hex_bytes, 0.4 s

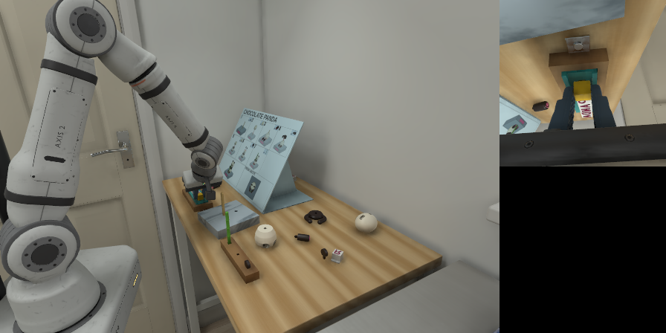R -182 384 851, -27 79 56, -91 0 -42, 19. Camera 430, -2 33 94, 100 5 0

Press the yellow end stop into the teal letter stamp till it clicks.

84A807854800800800FFF
